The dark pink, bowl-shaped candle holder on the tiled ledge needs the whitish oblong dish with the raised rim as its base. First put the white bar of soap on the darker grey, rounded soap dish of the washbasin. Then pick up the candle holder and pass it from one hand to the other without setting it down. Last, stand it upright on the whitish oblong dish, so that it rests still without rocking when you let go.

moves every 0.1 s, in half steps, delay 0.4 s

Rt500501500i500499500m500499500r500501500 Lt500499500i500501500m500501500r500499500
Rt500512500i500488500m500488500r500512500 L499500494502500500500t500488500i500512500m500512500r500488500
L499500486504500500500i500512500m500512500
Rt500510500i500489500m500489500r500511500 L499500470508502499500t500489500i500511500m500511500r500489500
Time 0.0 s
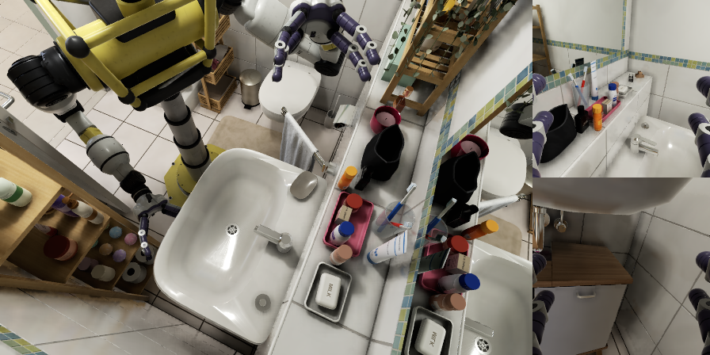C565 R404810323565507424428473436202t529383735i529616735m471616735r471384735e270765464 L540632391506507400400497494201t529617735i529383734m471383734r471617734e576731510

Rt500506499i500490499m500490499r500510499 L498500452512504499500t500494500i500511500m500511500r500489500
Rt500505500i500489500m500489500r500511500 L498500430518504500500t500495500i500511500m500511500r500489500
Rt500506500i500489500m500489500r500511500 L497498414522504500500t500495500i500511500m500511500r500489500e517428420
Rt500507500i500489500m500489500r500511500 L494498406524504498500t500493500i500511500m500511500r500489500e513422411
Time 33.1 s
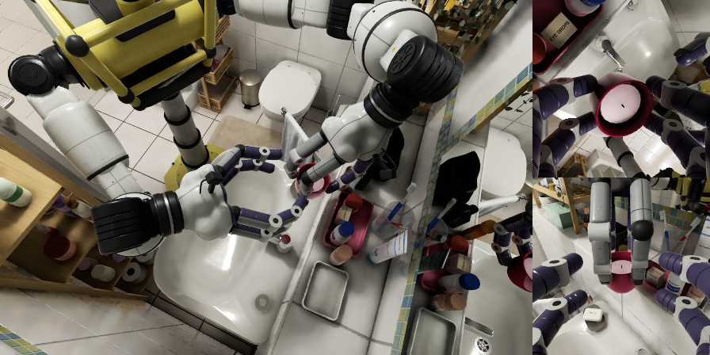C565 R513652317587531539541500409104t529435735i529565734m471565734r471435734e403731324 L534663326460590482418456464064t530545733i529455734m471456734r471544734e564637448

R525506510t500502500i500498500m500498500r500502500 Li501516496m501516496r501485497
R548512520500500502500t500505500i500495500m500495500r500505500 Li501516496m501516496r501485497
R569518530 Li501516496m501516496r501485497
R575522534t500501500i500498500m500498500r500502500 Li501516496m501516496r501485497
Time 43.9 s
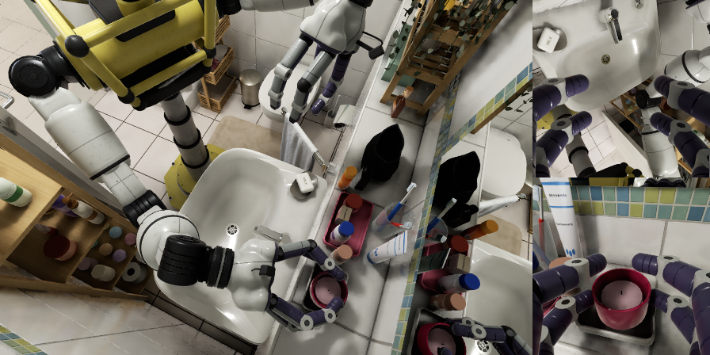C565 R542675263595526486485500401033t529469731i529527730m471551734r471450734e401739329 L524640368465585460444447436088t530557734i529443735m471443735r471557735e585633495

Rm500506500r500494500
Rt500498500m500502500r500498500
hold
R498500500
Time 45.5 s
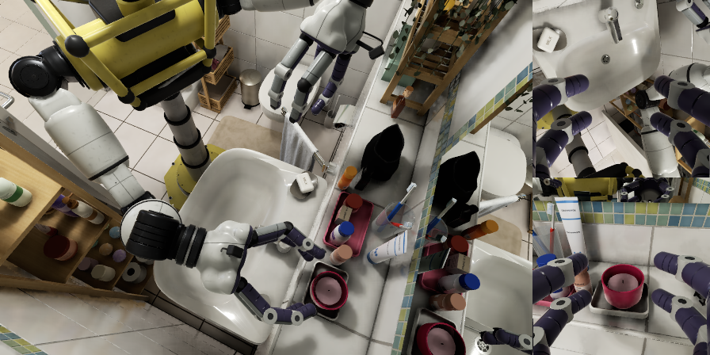C565 R525665267594525477476501403089t529443735i529558735m471558734r471442734e398742329 L524640368465585460444447437088t530557734i529443735m471443735r471557735e585633495

R492496501
hold
hold
hold
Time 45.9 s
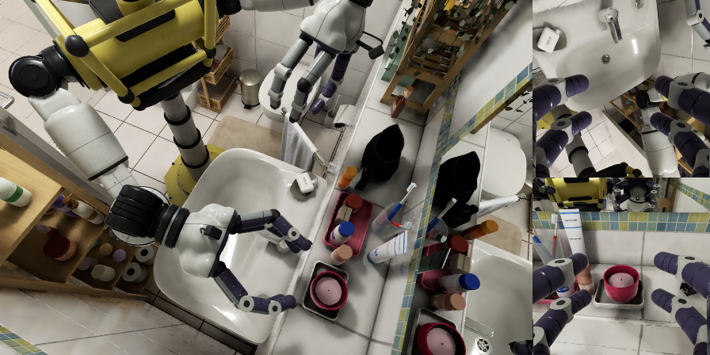C565 R517658270592525471470501405089t529443735i529558735m471558734r471442734e397742328 L524640368465585460444447437088t530557734i529443735m471443735r471557735e585633495

hold
hold
hold
hold
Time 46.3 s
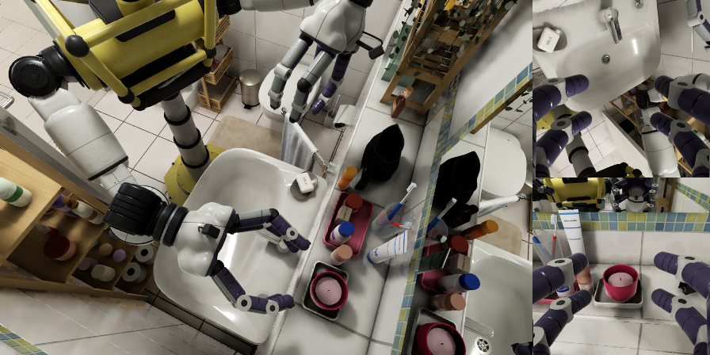C565 R516658270592526470469501405089t529443735i529558735m471558734r471442734e397742328 L524640368465585460444447436088t530557734i529443735m471443735r471557735e585633495

hold
hold
hold
hold
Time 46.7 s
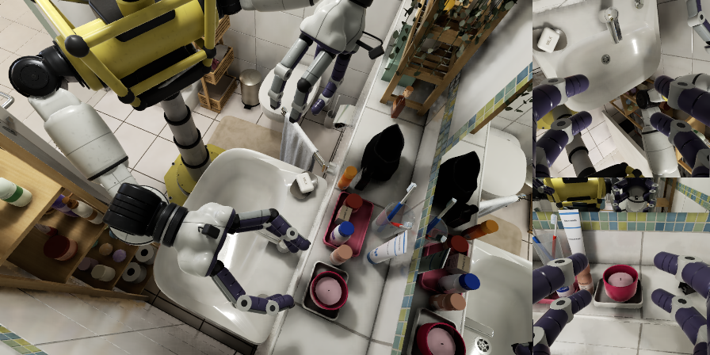C565 R516658270592526470469501405089t529443735i529558735m471558734r471442734e397742328 L524640368465585460444447436088t530557734i529443735m471443735r471557735e585633495

done
